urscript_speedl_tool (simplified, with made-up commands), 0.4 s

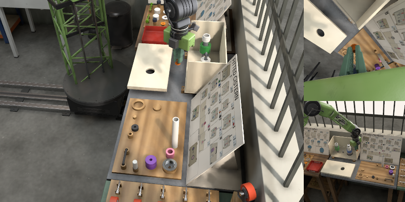R 86 811 1017, 0 100 -1, 79 0 -61, 8. Base. Camera 1819, -1 71 70, 100 2 0

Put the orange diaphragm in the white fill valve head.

speedl(in_tool([0.230, -0.029, -0.049, 0.00, 0.00, 0.00]), a=5)
rq_move(255)
set_base([0.000, 0.000, 0.000])
